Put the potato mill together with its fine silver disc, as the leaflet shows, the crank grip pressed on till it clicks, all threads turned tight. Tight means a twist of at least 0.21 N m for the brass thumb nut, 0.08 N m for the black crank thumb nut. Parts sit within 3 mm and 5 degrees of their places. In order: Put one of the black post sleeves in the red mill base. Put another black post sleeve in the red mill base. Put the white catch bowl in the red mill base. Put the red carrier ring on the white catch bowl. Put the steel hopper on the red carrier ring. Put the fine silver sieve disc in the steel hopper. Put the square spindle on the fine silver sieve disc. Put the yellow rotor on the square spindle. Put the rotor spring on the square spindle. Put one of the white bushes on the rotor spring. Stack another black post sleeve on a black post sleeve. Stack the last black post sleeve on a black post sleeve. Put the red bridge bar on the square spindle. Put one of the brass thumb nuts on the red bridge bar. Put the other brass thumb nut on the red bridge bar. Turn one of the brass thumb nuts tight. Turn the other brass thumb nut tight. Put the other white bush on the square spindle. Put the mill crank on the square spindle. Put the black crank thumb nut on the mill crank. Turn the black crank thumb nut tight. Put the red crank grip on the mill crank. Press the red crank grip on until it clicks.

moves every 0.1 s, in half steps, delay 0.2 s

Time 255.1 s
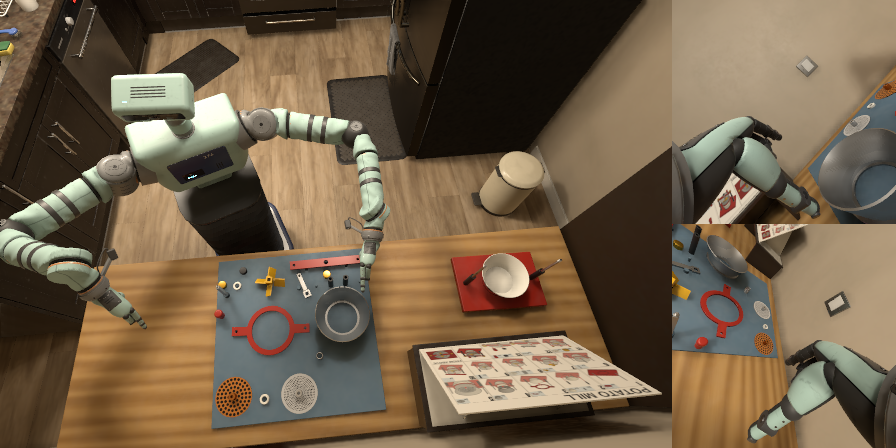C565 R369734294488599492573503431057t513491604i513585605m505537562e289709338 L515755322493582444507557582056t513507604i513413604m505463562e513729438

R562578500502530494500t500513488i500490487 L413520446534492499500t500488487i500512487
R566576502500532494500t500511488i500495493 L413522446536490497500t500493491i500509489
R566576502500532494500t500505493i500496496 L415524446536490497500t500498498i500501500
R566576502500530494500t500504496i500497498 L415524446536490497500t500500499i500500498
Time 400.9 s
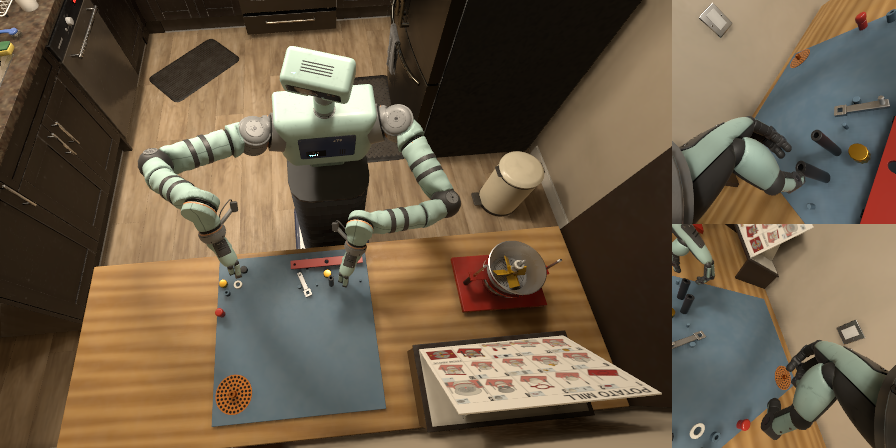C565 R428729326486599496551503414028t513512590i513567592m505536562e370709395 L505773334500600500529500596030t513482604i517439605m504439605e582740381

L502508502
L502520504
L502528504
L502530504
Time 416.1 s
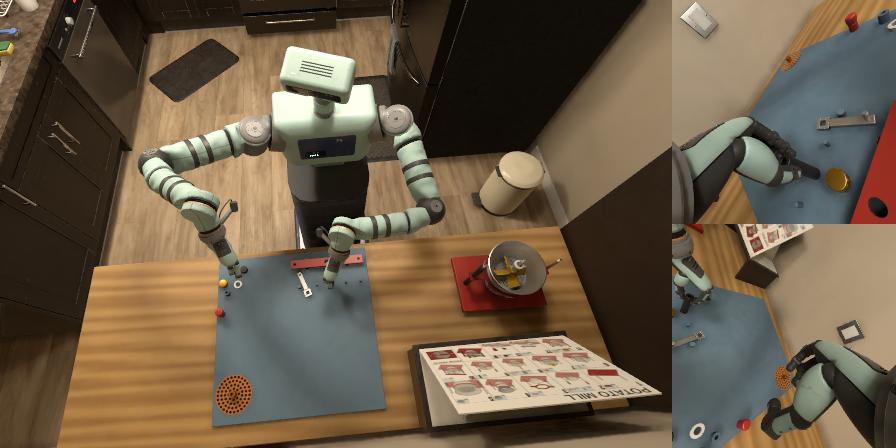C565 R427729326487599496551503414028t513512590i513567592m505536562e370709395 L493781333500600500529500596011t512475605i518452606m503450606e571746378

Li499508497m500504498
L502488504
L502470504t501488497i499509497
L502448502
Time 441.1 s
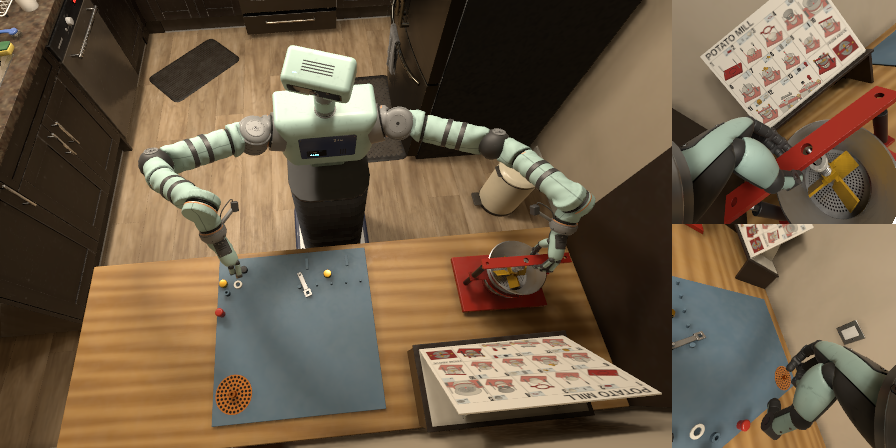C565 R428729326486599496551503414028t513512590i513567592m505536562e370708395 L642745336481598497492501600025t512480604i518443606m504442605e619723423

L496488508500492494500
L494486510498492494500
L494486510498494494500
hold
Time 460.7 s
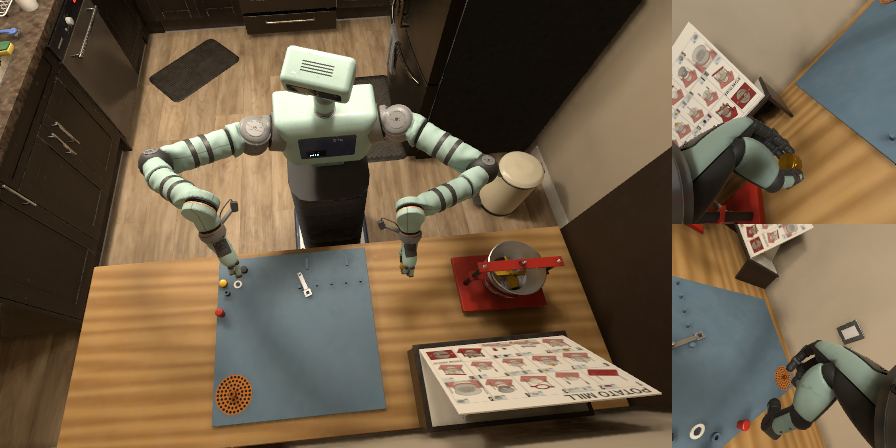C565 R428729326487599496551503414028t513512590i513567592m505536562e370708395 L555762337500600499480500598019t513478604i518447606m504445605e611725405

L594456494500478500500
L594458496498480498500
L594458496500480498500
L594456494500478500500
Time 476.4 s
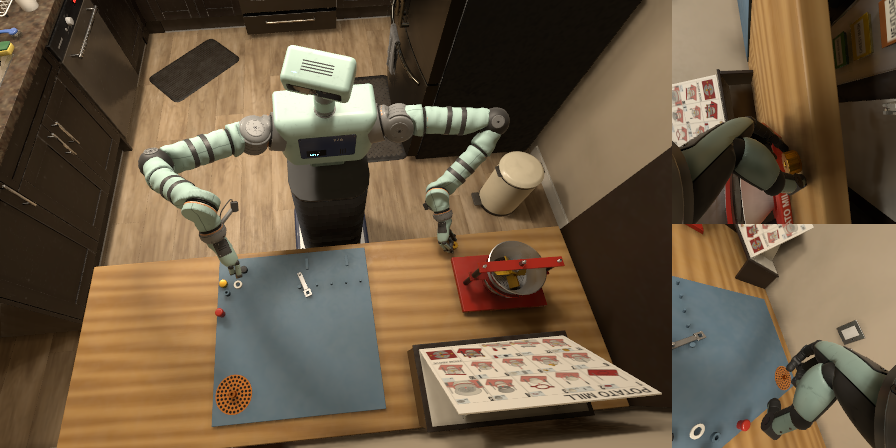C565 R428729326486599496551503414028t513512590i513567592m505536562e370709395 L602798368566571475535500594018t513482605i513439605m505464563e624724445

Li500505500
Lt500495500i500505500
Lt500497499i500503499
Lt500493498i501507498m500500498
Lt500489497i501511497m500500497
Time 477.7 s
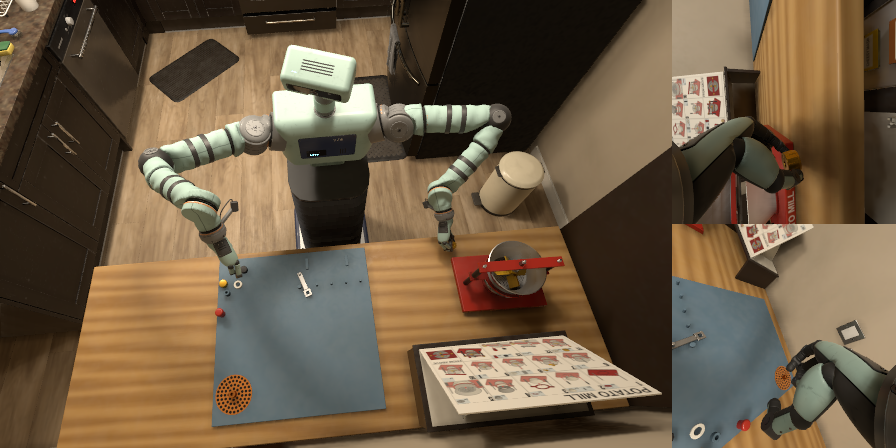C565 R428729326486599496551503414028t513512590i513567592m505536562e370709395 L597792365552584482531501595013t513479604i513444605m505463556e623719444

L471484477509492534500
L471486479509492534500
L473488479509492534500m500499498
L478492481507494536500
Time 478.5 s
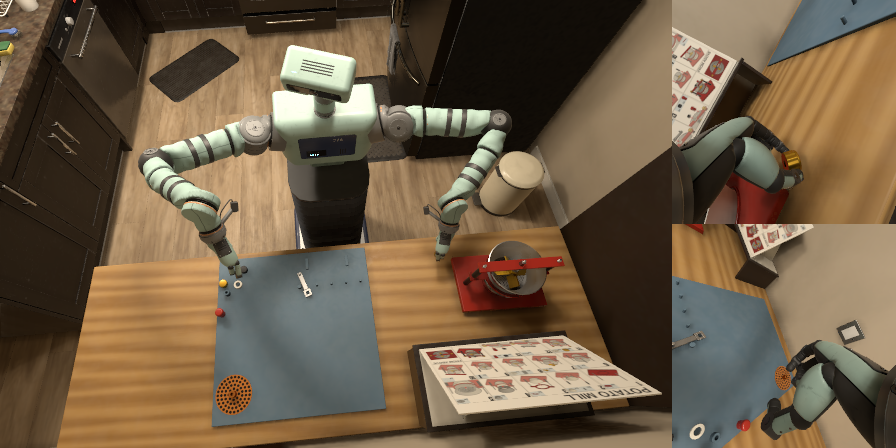C565 R428729326486599496551503414028t513512590i513567592m505536562e370708395 L585790356506600498520501598013t513479604i512444605m505462553e623721440

L484502490505496536500
L484502490505496536500
L486502488505494536500
L486504488505494536500
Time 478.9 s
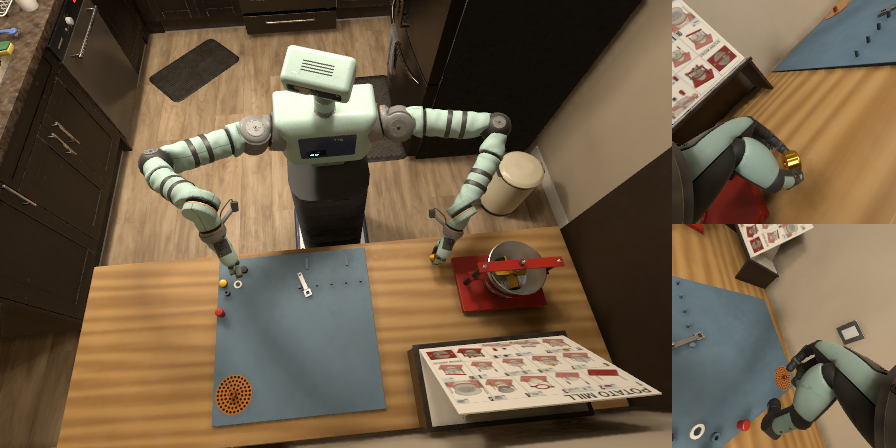C565 R428729326486599496551503414028t513512590i513567592m505536562e370708395 L581791353478597502517502599013t513479604i512444605m505462552e623723438

L484504490505496536500
L484504490505496536500
L484504490505494536500
L484504490505494534500
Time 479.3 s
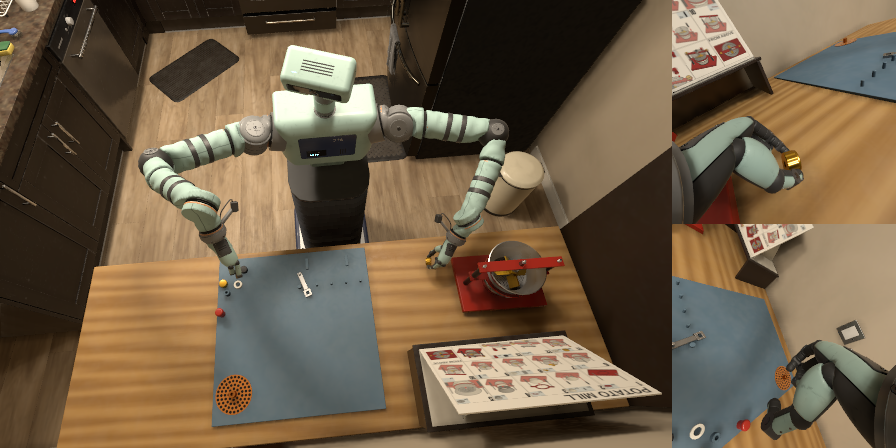C565 R428729326486599496551503414028t513512590i513567592m505536562e370708395 L577792350452588505513501599013t513479604i512444605m505462552e623730437

L484506492505496532500
L490510494501498522500
L494514498500498510500
L496510502
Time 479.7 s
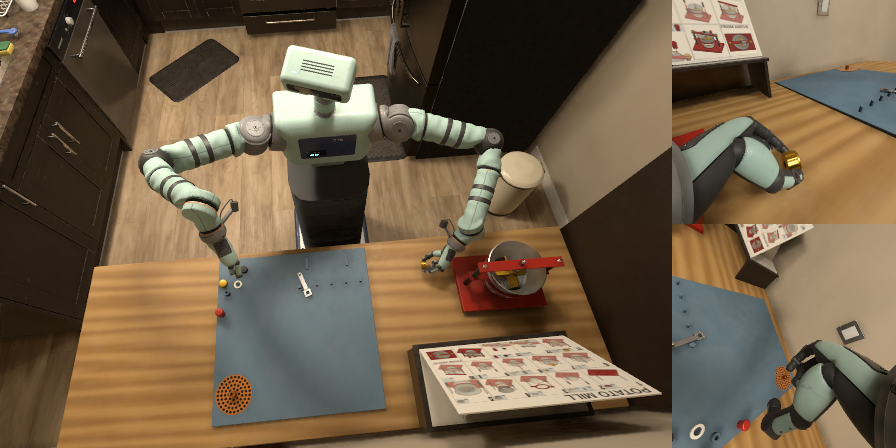C565 R428729326486599496551503414028t513512590i513567592m505536562e370708395 L573794348432573506509500600013t513479604i512444605m505462552e622741436

hold
L500498502500500500500
hold
hold
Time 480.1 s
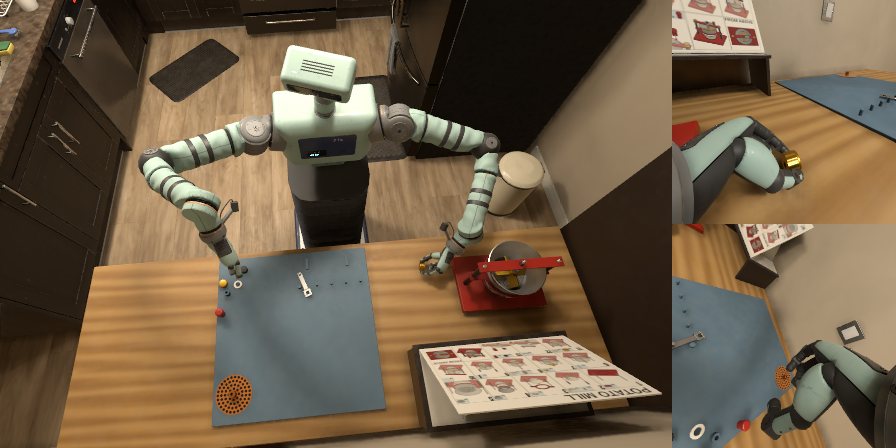C565 R428729326486599496551503414028t513512590i513567592m505536562e370708395 L573796348430571506508500600013t513479604i512444605m505462552e622742436

L500498502
L500500502
L498500502
Le500496494
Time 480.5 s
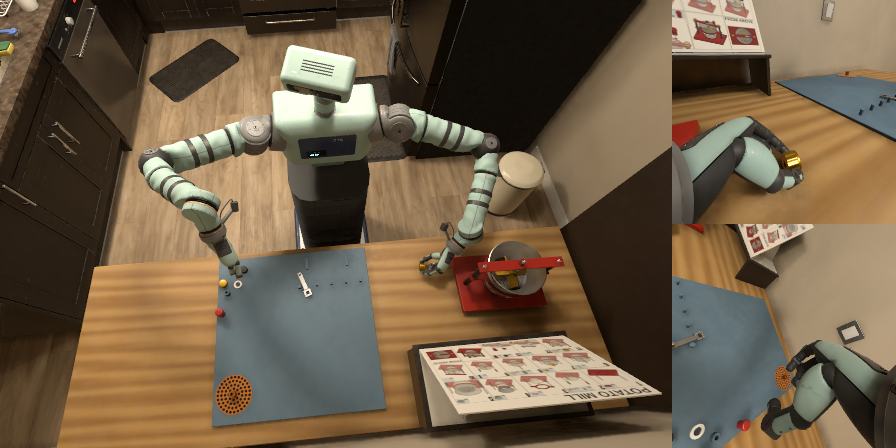C565 R428729326486599496551503414028t513512590i513567592m505536562e370708395 L573796347430571506508500600013t513479604i512444605m505462552e622743436

hold
L500496502
Lt500492498i502508498
Lt500497500i501503500
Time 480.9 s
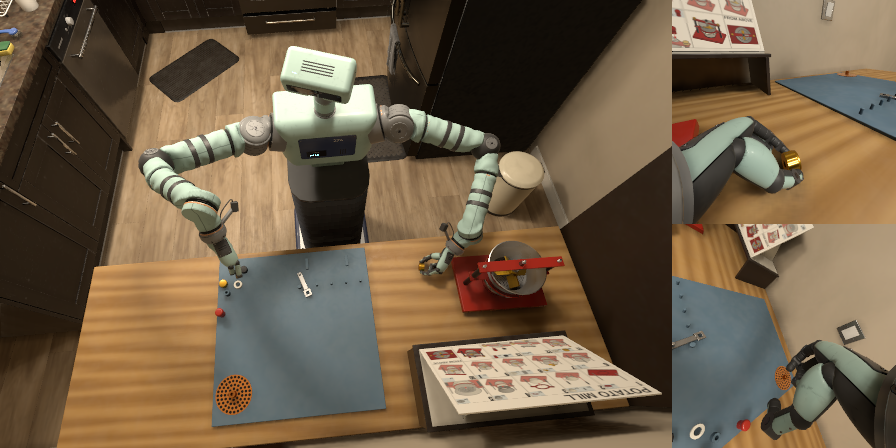C565 R428729326486599496551503414028t513512590i513567592m505536562e370709395 L573797347430571506508500600013t513479604i512444605m505462552e622742435

Lt500501500i500499500
Li499499500
Lt501502500i500498500
Lt501502500i500498500
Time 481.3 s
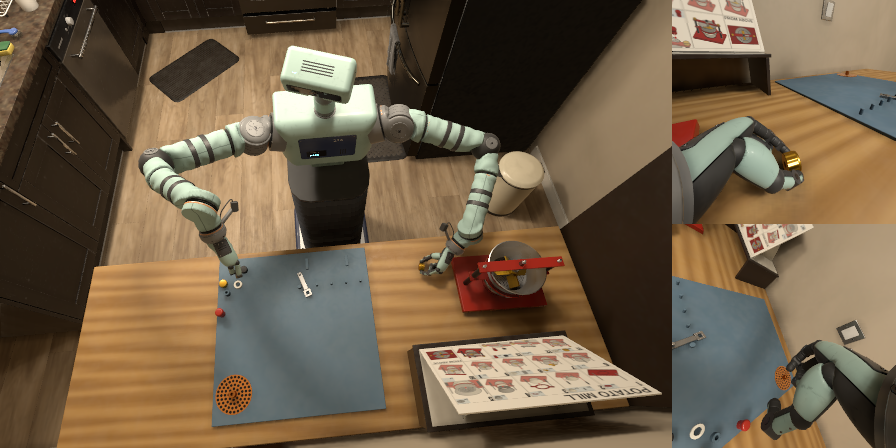C565 R428729326486599496551503414028t513512590i513567592m505536562e370709395 L573797348430571506508500600016t512481604i512442605m505462552e622742435

Lt500505500i500495500m500500502
Lt500504500m500501505
Li500496500m500502506
Lm500501506
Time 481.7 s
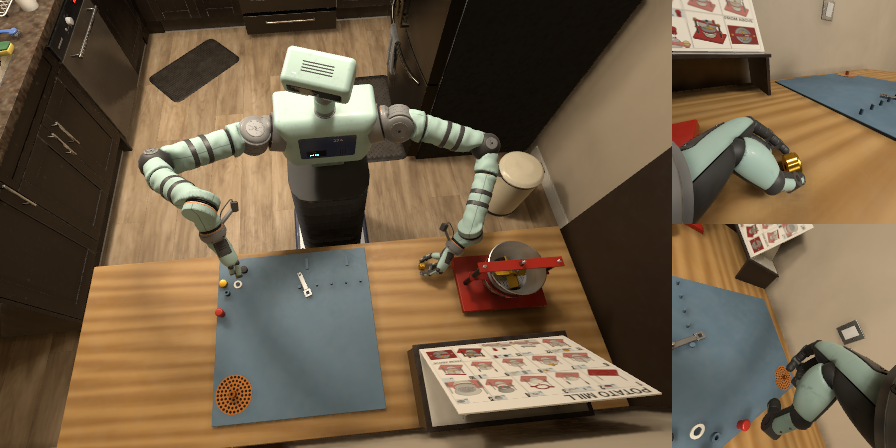C565 R428729326486599496551503414028t513512590i513567592m505536562e370709395 L573797348430571506508500600022t513485604i512437605m505463556e622742435

Lm500500505
hold
L500498502500500498500
L498496502498500484500m500500501
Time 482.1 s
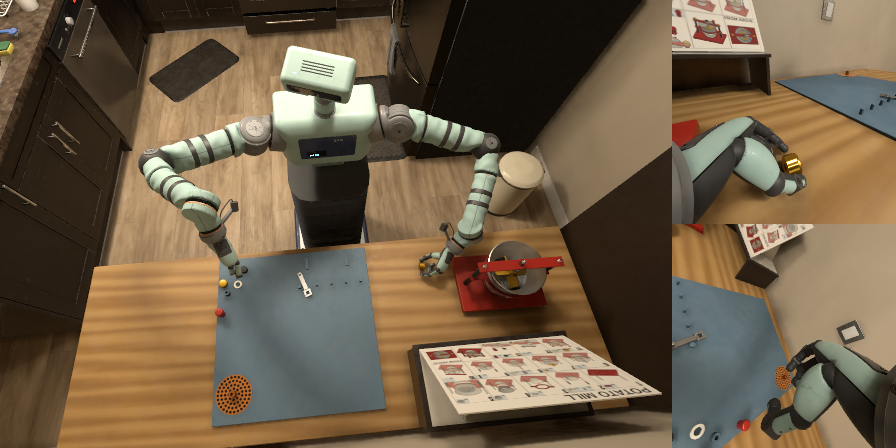C565 R428729326486599496551503414028t513512590i513567592m505536562e370709395 L573797348430571506508500600023t513485604i513436605m505464561e622742435

L494494502497500470500
L494494504497500464500
L496494504497500462500
L494492502497500462500
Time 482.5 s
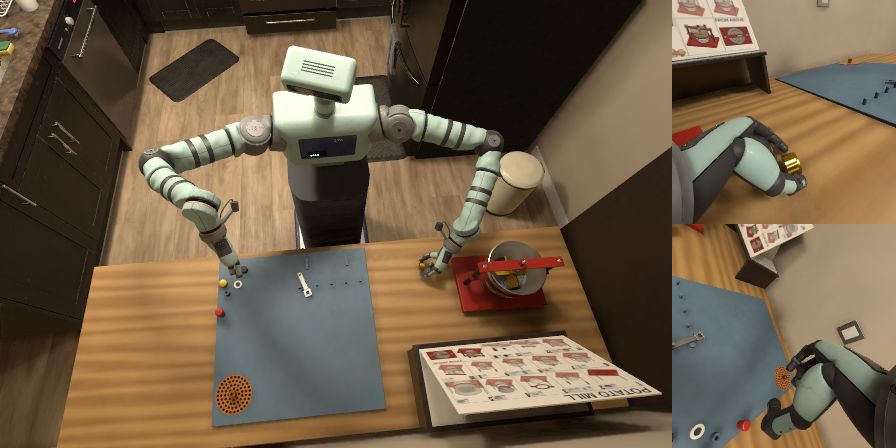C565 R428729326486599496551503414028t513512590i513567592m505536562e370709395 L572797348447585504508500600023t513485604i513436605m505464562e622734433

L494494502497502462500
L496496502497502462500
L496496502497500464500
L494496502497498464500
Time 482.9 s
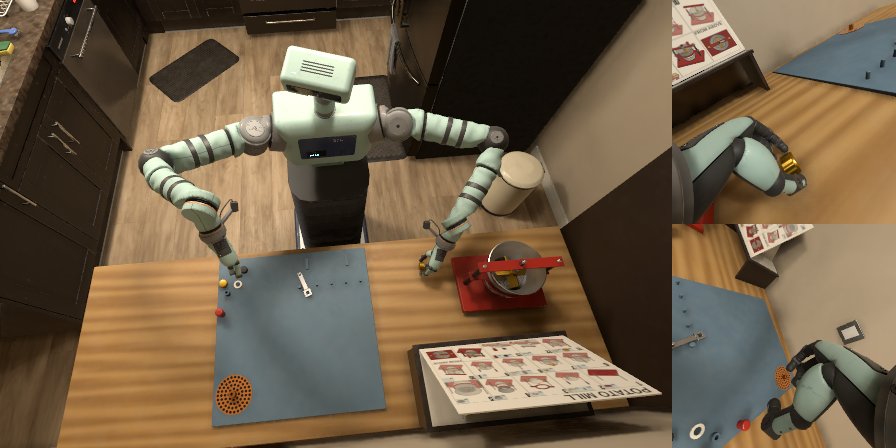C565 R428729326486599496551503414028t513512590i513567592m505536562e370709395 L572797348470595503509500600023t513485604i513436605m505464562e622727429

L494494502497500462500
L494494502497500462500
L494496502497500464500
L494498502497500464500
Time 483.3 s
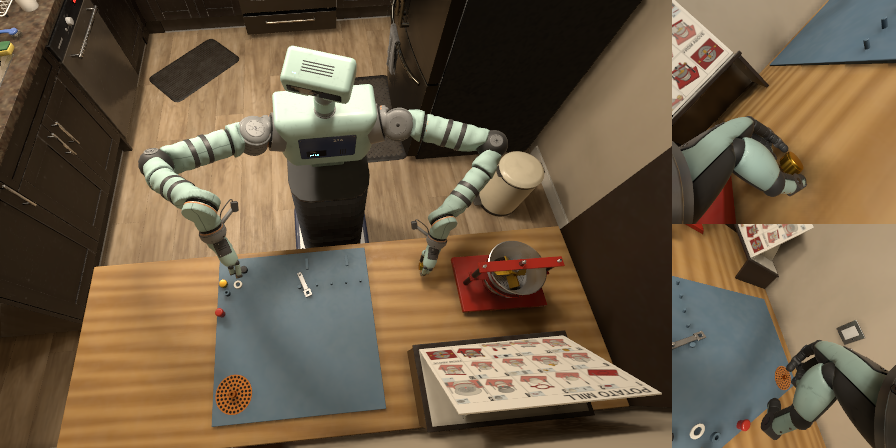C565 R428729326486599496551503414028t513512590i513567592m505536562e370709395 L572796348501600500508500600023t513485604i513436605m505464562e620729425

L494500502497500462500
L494498502497500462500
L494498504497500462500
L494498504497500462500
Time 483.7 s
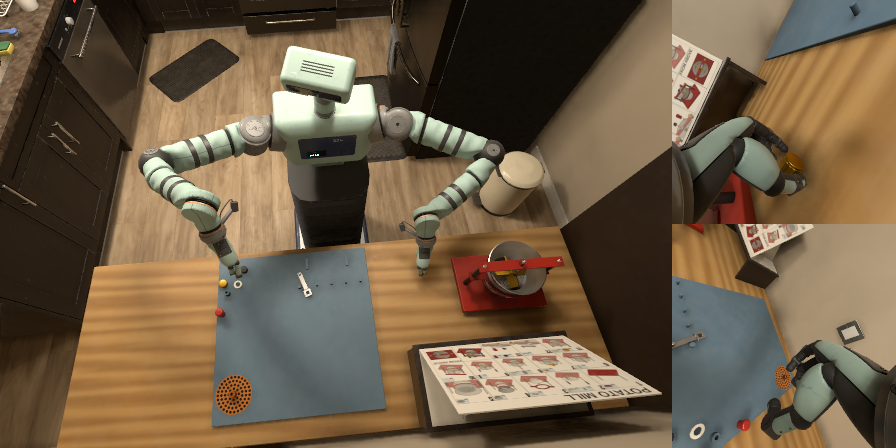C565 R428729326486599496551503414028t513512590i513567592m505536562e370709395 L572796347529596498508500600023t513485604i513436605m505464562e618733418

L496500502497500462500
L496500502497500462500
L496500502497500462500
L496500502497500464500
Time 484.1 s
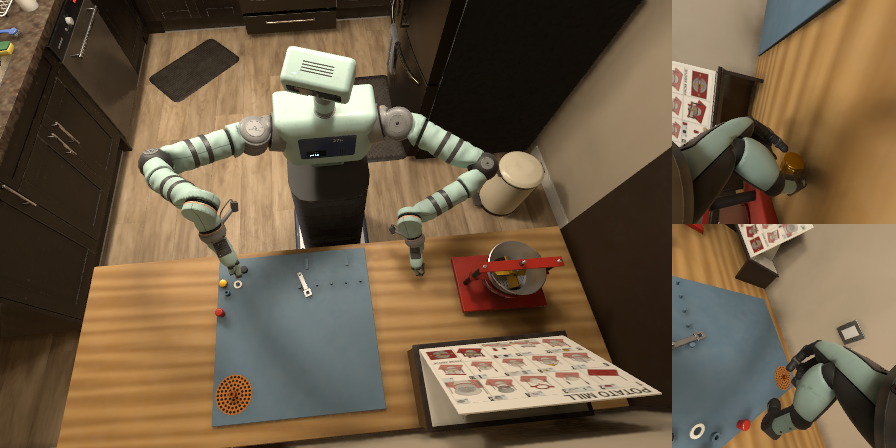C565 R428729326486599496551503414028t513512590i513567592m505536562e370709395 L571796348552585496508500600023t513485604i513436605m505464562e613738410

L496500502497500466500
L498498504499500478500
hold
L500496502
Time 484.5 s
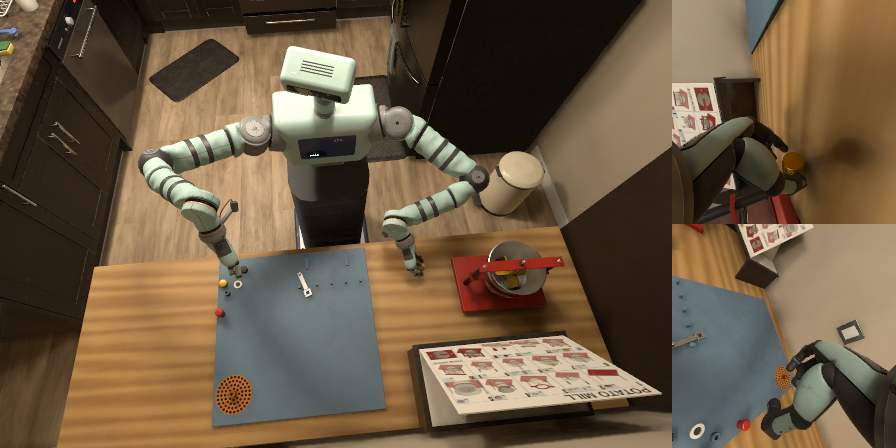C565 R428730326486599496551503414028t513512590i513567592m505536562e370709395 L571796348570571494508500600023t513485604i513436605m505464562e608744404

hold
L500498502
L500498506
L498498508
hold
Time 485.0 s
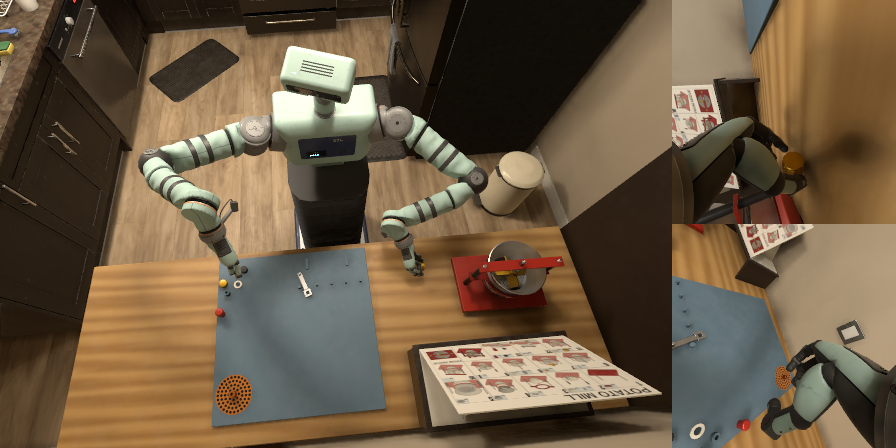C565 R428729326486599496551503414028t513512590i513567592m505536562e370709395 L571797348570571494508500600023t513485604i513436605m505464562e608744404

L500498504
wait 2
Lt500497500i500503500
Lt500495500i500505500
Li500505500
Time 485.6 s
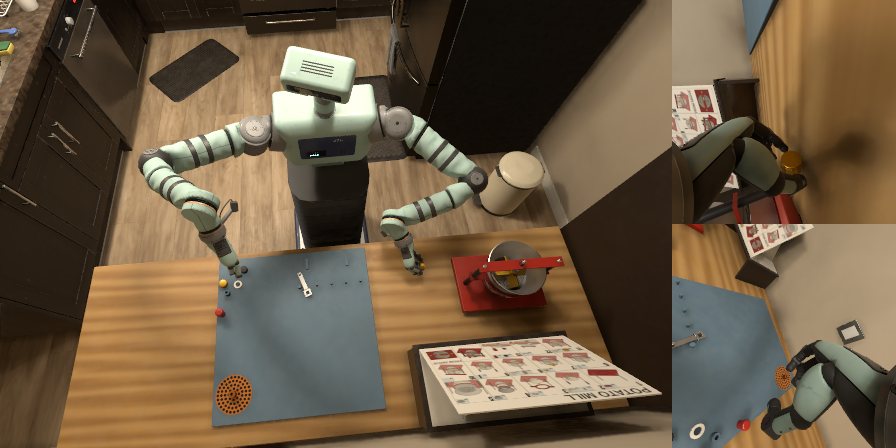C565 R428729326486599496551503414028t513512590i513567592m505536562e370709395 L571797349570571494508500600022t513485604i513436605m505464562e608744404

Lt500496500i500505500
Lt500496500i500505500
Lt500496500i500505500
Lt500496500i500505500
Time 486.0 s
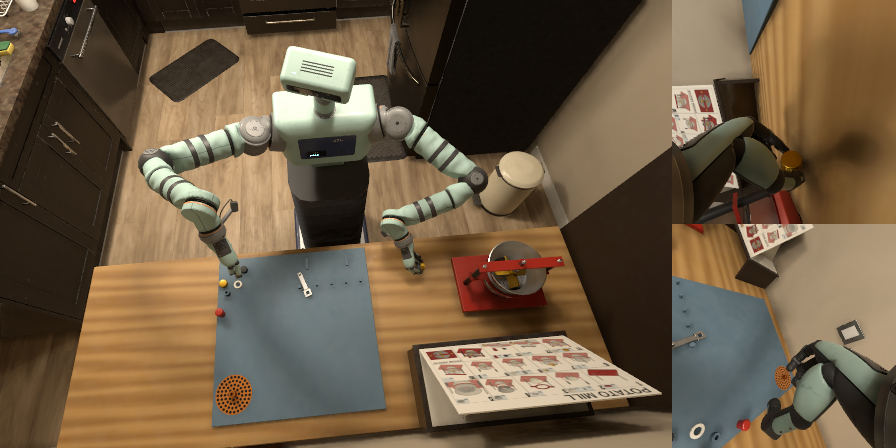C565 R428729326486599496551503414028t513512590i513567592m505536562e370709395 L571797348570571494508500600013t513479605i513443606m505464562e608744404

Lt500498499i501503499
Lt500494498i501507498m500500499
Lt501490497i502511497m500500497
L500496502t501489497i501510497
L500488502500500504500i501510497m500500497e500486498
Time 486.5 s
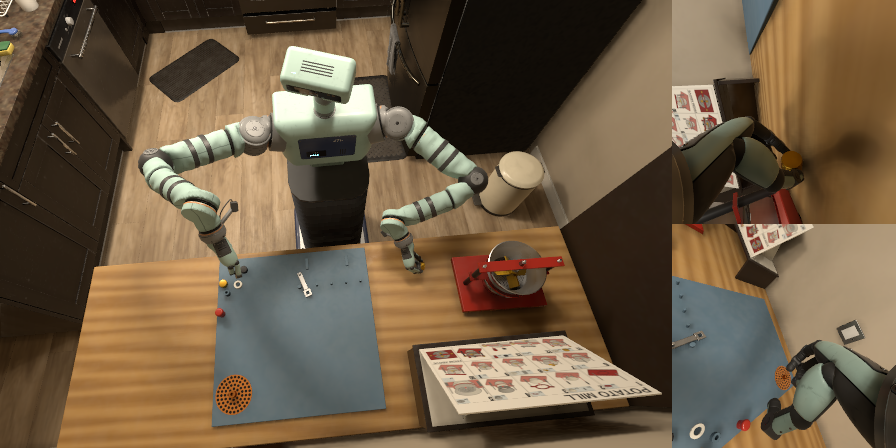C565 R428729326486599496551503414028t513512590i513567592m505536562e370709395 L571797349570571494508500600012t513478604i513444605m505464561e608744404

L502480502500500508500m500500497
L504482502501500520500
L504488502503500530500m500500497
L506492502503500534500
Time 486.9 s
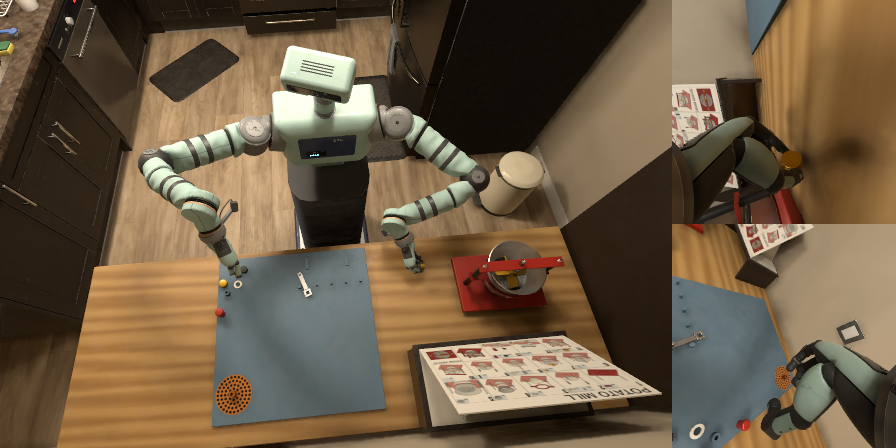C565 R428729326486599496551503414028t513512590i513567592m505536562e370708395 L571795348567574494508500600011t513478604i513445605m505464558e610740406

L506494502503500536500
L506492502503500536500m500500498
L506492502501500536500
L506494502501500536500
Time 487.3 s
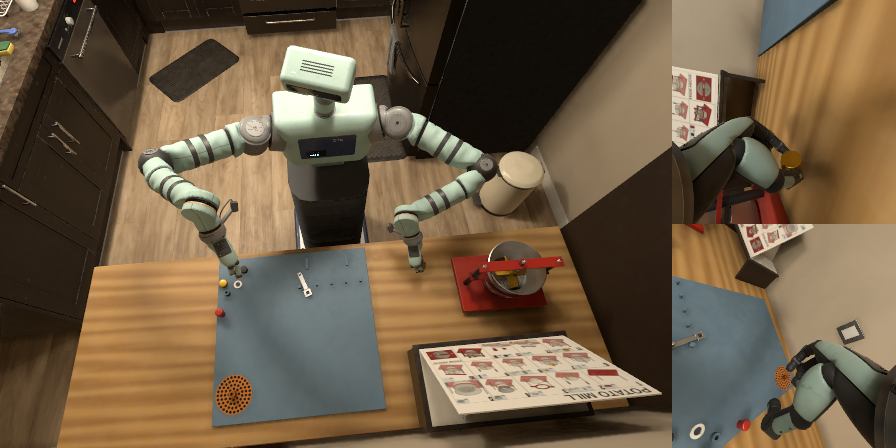C565 R428729326486599496551503414028t513512590i513567592m505536562e370709395 L571794348542591497508499600011t513478604i513444605m505464555e615734414

L504494502503500536500m500499499
L504494502503500536500
L506494500503500536500
L506496500503500536500
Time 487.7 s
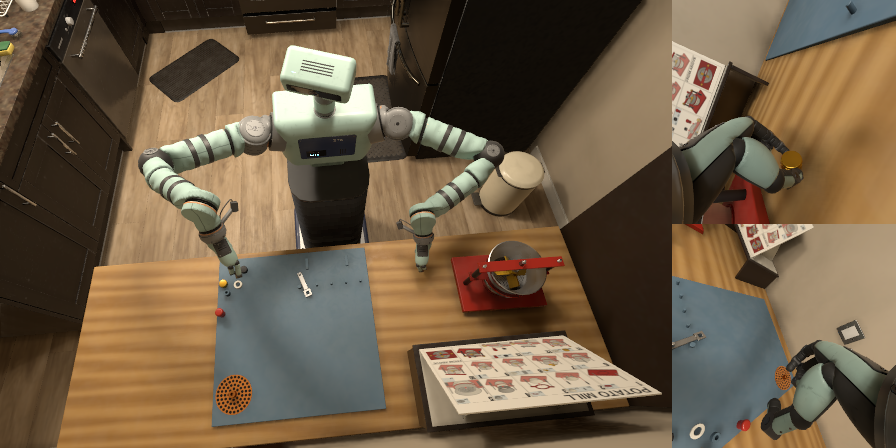C565 R428729326486599496551503414028t513512590i513567592m505536562e370709395 L571794349519598499508500600012t513478604i513445605m505463553e619730422

L506496502503500536500
L506498502503500536500
L506498502503500536500
L504500502501500536500
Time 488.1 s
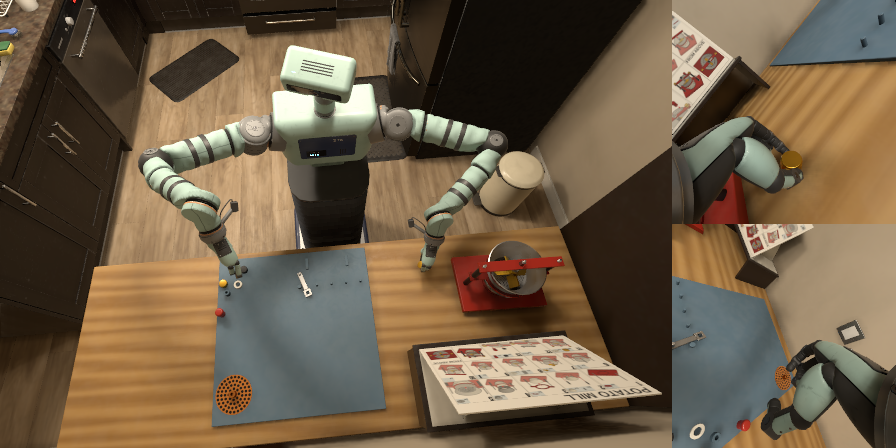C565 R428729326486599496551503414028t513512590i513567592m505536562e370709395 L572793348492600501509499600012t513478604i513445605m505463553e621727428

L504500502501498536500
L506500502503498536500
L504502502503500536500
L504502500503500536500
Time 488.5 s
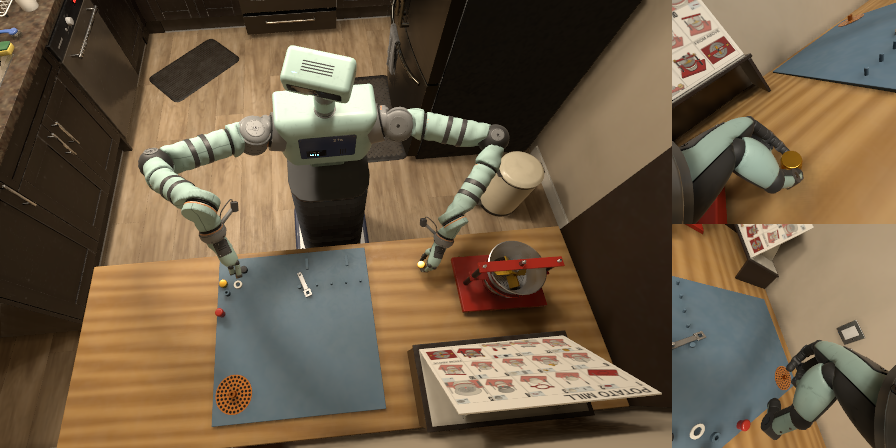C565 R428729326486599496551503414028t513512590i513567592m505536562e370709395 L572794349465594503508500600012t513478604i513444605m505463553e622726432

L504502500503500536500
L504502502501500534500
L502502502501500532500
L502506502501500522500
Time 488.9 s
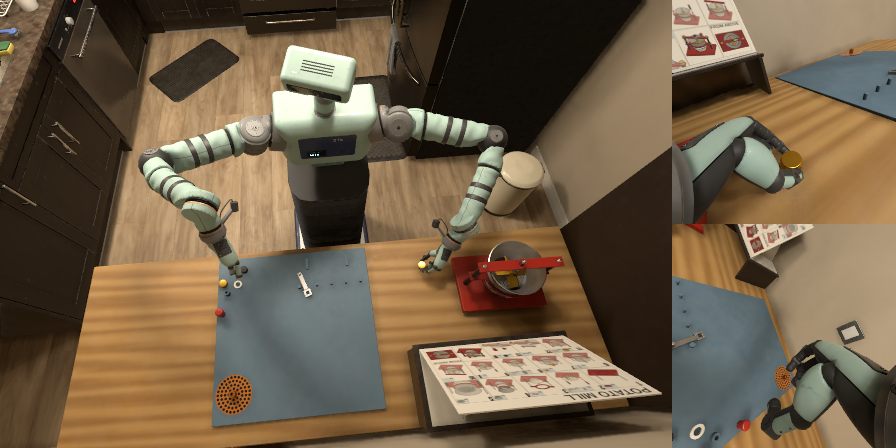C565 R428729326486599496551503414028t513512590i513567592m505536562e370709395 L573795348441581505508499600012t513478604i513444605m505463553e623733434

L500510502500500512500
L498506502500500506500
hold
hold
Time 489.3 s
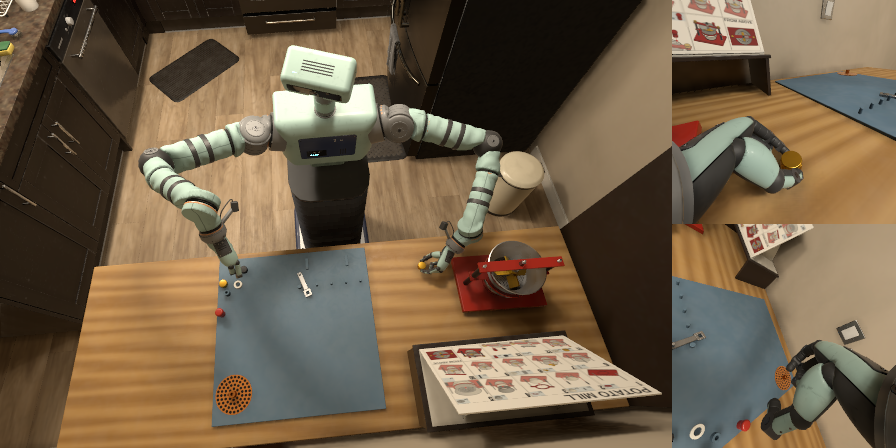C565 R428729326486599496551503414028t513512590i513567592m505536562e370709395 L573797348430571506508500600012t513478604i513444605m505463553e622740435

hold
hold
L498498504
hold
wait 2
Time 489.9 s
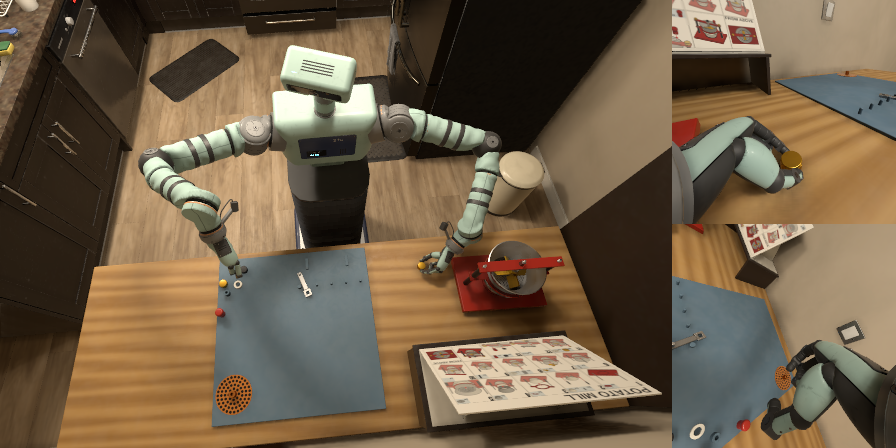C565 R428729326486599496551503414028t513512590i513567592m505536562e370709395 L573797349430571506508500600012t513478604i513444605m505463553e622740436

L498500502
L498502502
hold
hold
hold
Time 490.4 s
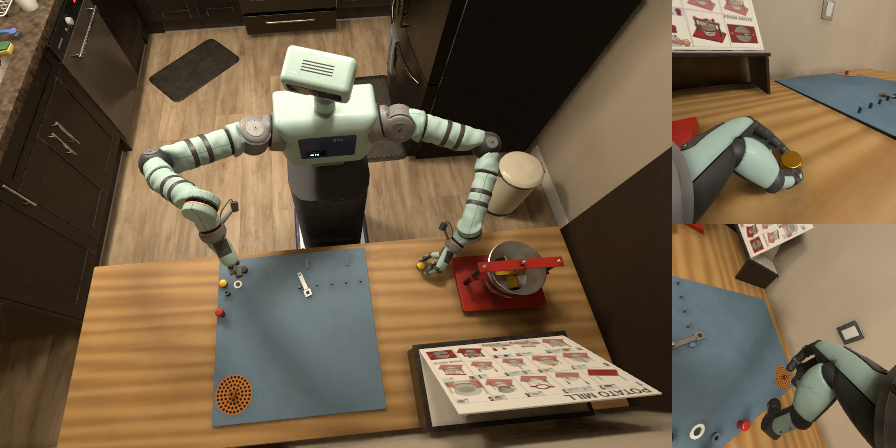C565 R428729326486599496551503414028t513512590i513567592m505536562e370709395 L572797349430571506508500600012t513478604i513444605m505463553e622741435

Lt500495499i501505499
Lt500499500i500501500
Lt500501500i500499500
Lt500502500i500498500
Lt500502500i500498500
Lt500503500i500497500
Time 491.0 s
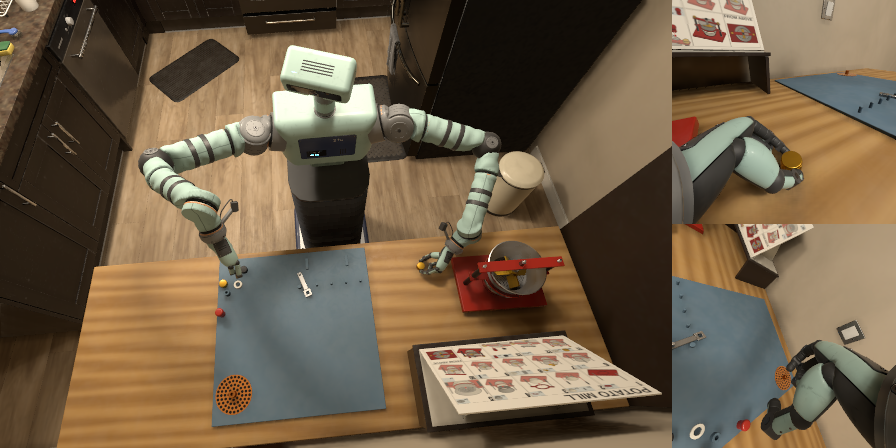C565 R428729326486599496551503414028t513512590i513567592m505536562e370709395 L572797349430571506508500600014t513480604i512443605m505463553e622741435

Lt500506500i500493500m500501503
Lm500501506
Li500495500m500501506
Lt500502500m500500505
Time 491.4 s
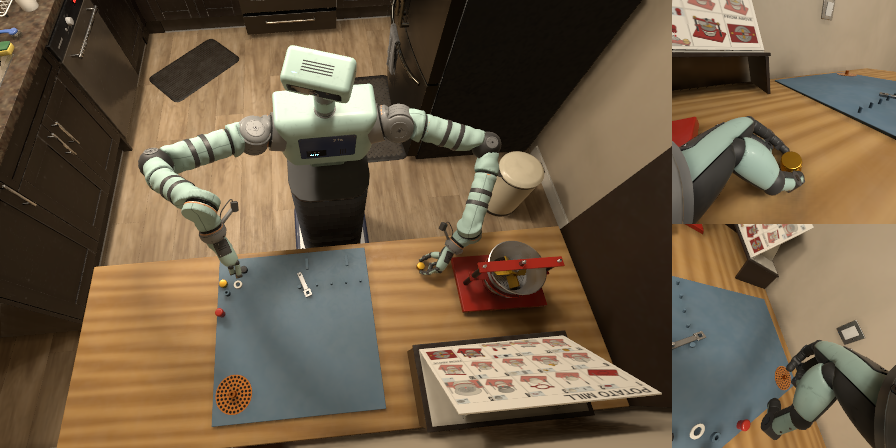C565 R428729326486599496551503414028t513512590i513567592m505536562e370709395 L572797349430571506508500600022t513485604i513437605m505464556e622741435

Lm500500504
hold
L504492502
L512484500
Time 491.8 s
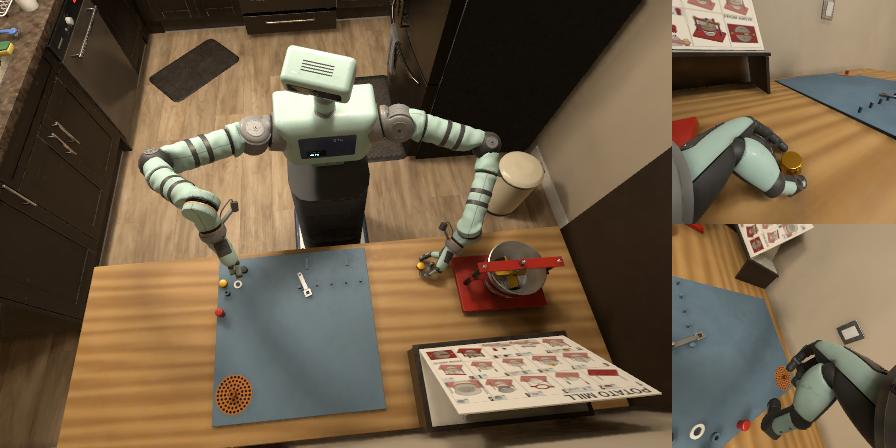C565 R428729326486599496551503414028t513512590i513567592m505536562e370709395 L573797349430571506508500600024t513486604i512435605m505464562e622741435

L512484500
L506490502
hold
hold
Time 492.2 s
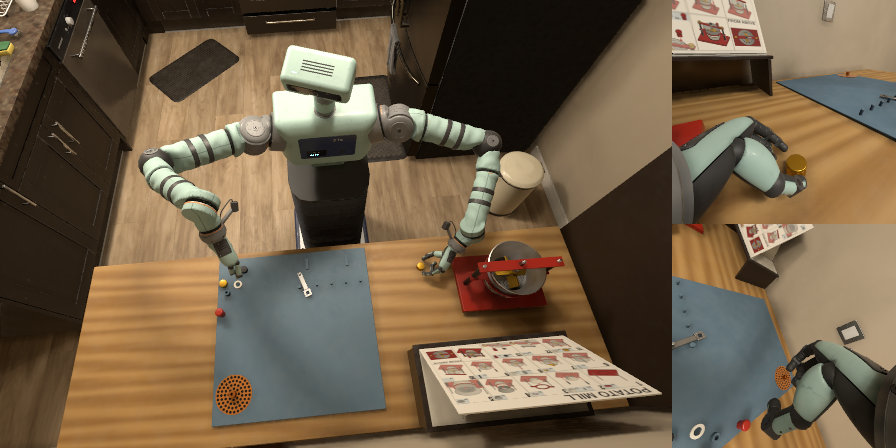C565 R428729326486599496551503414028t513512590i513567592m505536562e370709395 L575795348430571506508500600024t513486604i512435605m505464562e623739436

hold
Lt500501500i500499500m500499501
Lt500506501i501493501m499499510
Lt500514501i503484501m498488530
Lt500520499i505480499m498469539
Lt500518498i503484497m499451531
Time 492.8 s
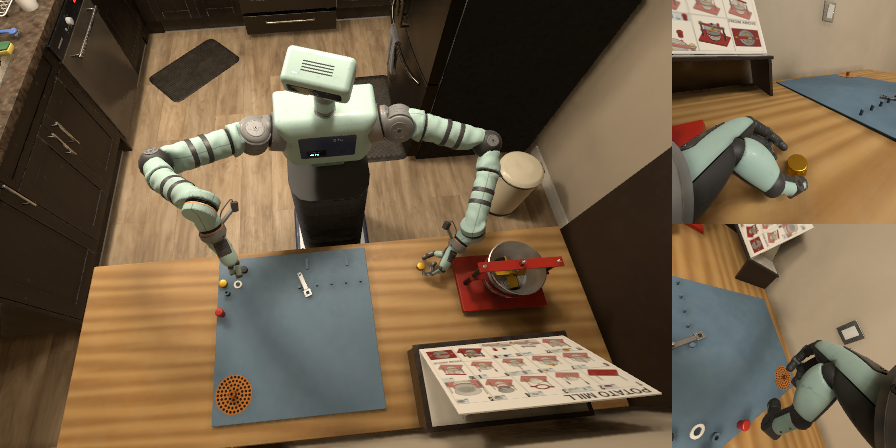C565 R428729326486599496551503414028t513512590i513567592m505536562e370709395 L575795348430571506508500600034t513492605i513427607m505463574e623739436

Lt500512498i503491498m500461515
Lm500476502
Lm500489500
hold
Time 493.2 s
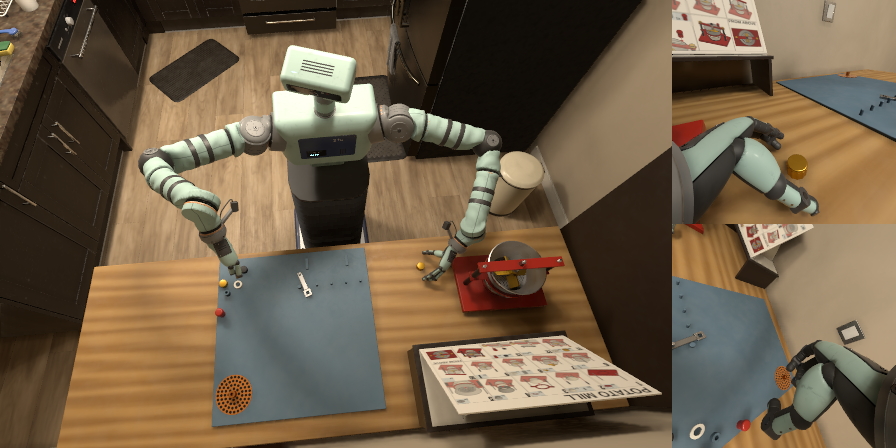C565 R428729326486599496551503414028t513512590i513567592m505536562e370709395 L575795348430571506508500600081t512510603i518410604m503415605e623739436

Lm500497500
L498496502500500498500t500492502i500503501m500503500
L498490502498500490500t500487501i500508501m500509499
L496482502498500482500t500484501i500513501m500511500
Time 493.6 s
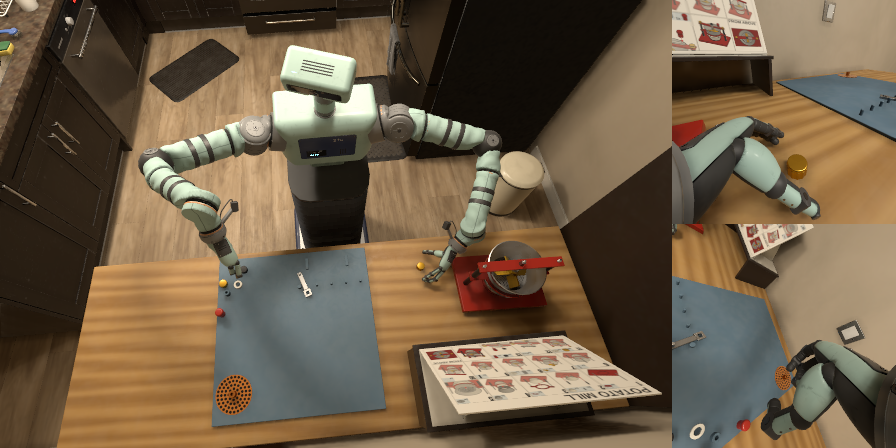C565 R428729326486599496551503414028t513512590i513567592m505536562e370709395 L574795348430571506508500600081t512509603i518411604m503412605e623739436

L492476504499500472500t500488500i500513500m500512500
L490472504497500466500t500489500i500511500m500512500
L490468504497502464500t500495500i500511500m500512500
L490468506497502464500t500494500i500505500m500505500
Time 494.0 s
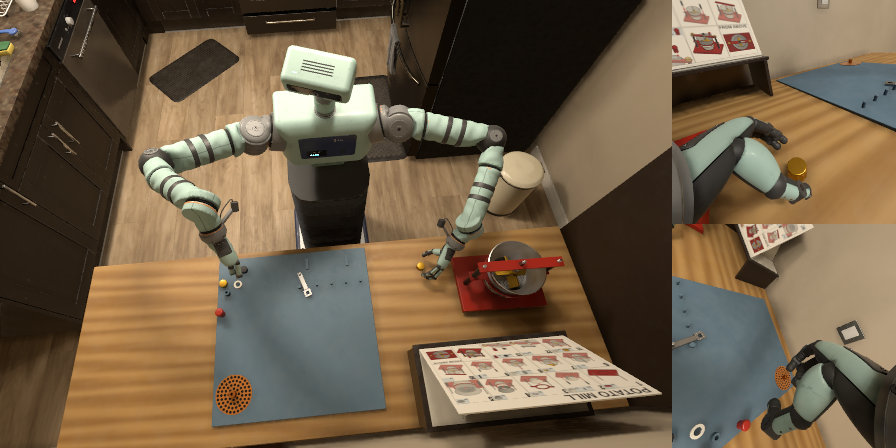C565 R428729326486599496551503414028t513512590i513567592m505536562e370709395 L573791349448585504508500600051t512491605i518428605m503428605e623728434

L492470506497500464500i500505500m500505500
L492470504497500464500t500496500i500501500m500501500
L490472502497500464500t500499500i500502500m500502500
L490474502497500464500t500498500i500503500
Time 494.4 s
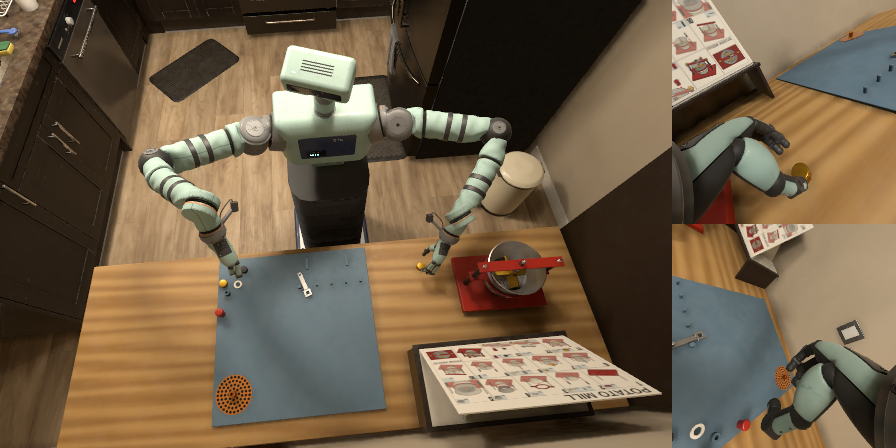C565 R428729326486599496551503414028t513512590i513567592m505536562e370709395 L573786349470595503509500600041t512487605i518433605m503433605e622721433

L490488504497500464500t500501500i500501500m500501500
L492508504497500468500
L494526504499500480500t500501500
L498538504500500492500
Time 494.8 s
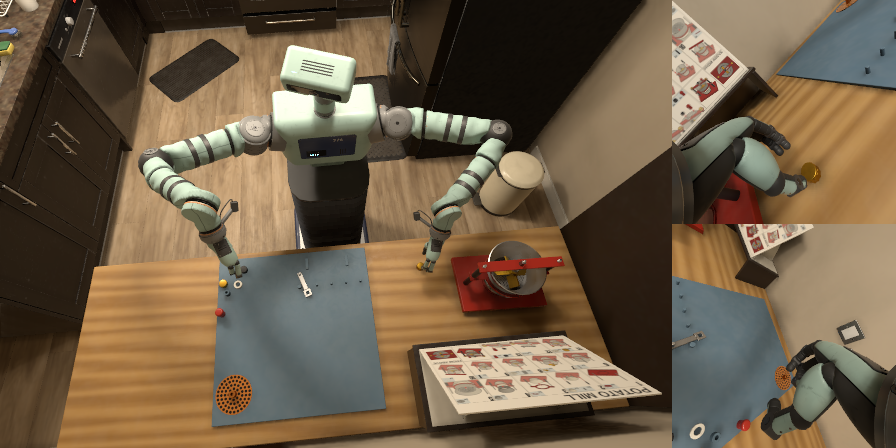C565 R428729326486599496551503414028t513512590i513567592m505536562e370709395 L571785349498600500509500600040t512487605i518435605m503434605e621721429

L500526502
hold
hold
hold
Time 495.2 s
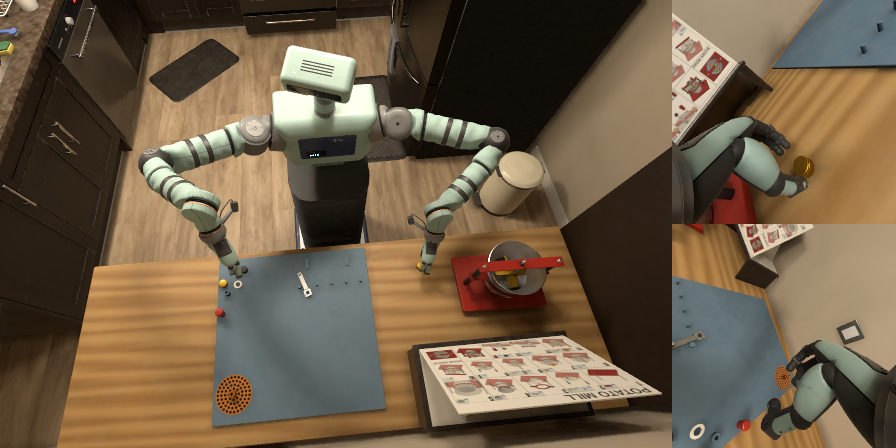C565 R428729326486599496551503414028t513512590i513567592m505536562e370709395 L571790349500600500508500600040t512487605i518435605m503434605e621725427

L498514500
L498530498
L498534498
L498528502
L500514504
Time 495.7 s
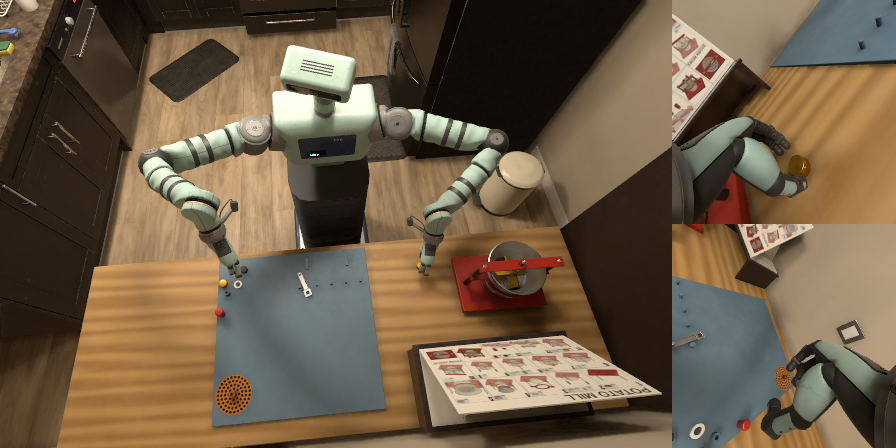C565 R428729326486599496551503414028t513512590i513567592m505536562e370709395 L571794349500600500509500600040t512487605i518434605m503434605e620728425

hold
L500498502
hold
hold
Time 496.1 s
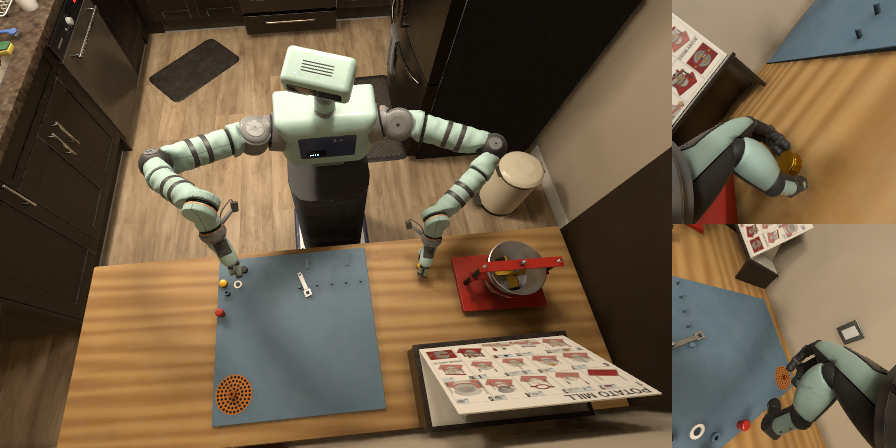C565 R428729326486599496551503414028t513512590i513567592m505536562e370709395 L571798349500600500509500600040t512487605i518434605m503434605e620729425

hold
hold
L502496502
hold
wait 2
